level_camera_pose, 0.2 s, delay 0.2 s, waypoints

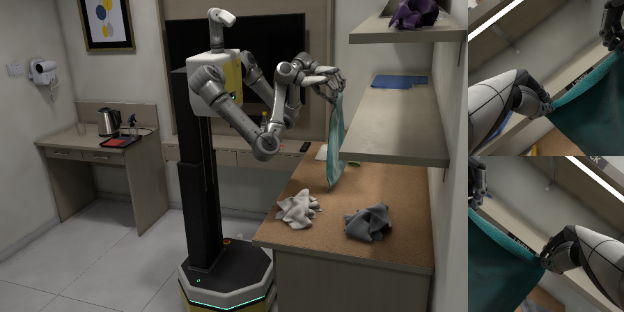R 385 450 1747, 47 87 -11, 85 -48 -19, 1, tips 19 52 133, 25 69 135, 6 68 136, -11 63 132. L 469 455 1953, 40 88 -26, -75 48 46, 0, tips 18 -47 134, 24 -60 135, 7 -64 135, -11 -56 132. Base. Camera 887, -2 36 93, 100 7 0
R596612687547587489585452481001t500500500i500500500m500500500r500500500 L617614738540588474425548546000t500500500i500500500m500500500r500500500 B500500500

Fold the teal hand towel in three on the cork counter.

R599623685546588490586453481000t503527486i498484494m501488495r500501500 L620624737539588475425547547000t504470485i498517493m499510495
